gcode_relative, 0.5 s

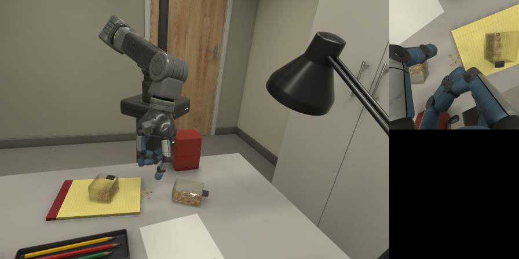R 365 -544 98, -1 -28 -96, -88 46 -12, 74, tips 0 -45 146, -20 0 94, 0 45 147, 12 0 125. Camera 663 -976 427, -36 85 -38, 90 42 9

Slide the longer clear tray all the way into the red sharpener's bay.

G91 G1 X64.1 Y32.9 Z-1.5 A2.4 B-4.3 C-30.1 S74.0
